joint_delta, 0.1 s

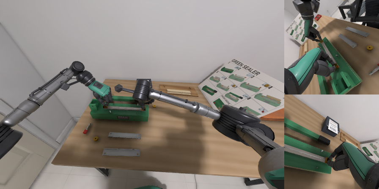R joints 65 33 -66 114 28 -106 87, 500 -95 93, 0 0 -100, 90 -43 0, 0, tips 15 38 124, 16 56 126, 6 43 74, -10 40 66, -21 39 59. L joints 72 27 -54 64 96 -95 -81, 550 118 92, 0 0 -100, 38 93 0, 0, tips 15 -37 124, 16 -56 125, 6 -44 74, -10 -40 66, -21 -39 60. Torso joints 232. Base. Head -10 33. Camera 147 -16 492, 74 -15 -65, -17 -98 2

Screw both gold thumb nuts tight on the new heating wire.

R502516505516510519472501t500500500i499499499m500500500r500500501l500500501 L492514508526498515535500t500500500i500499500m500500500r500500501l501500500 B500500500
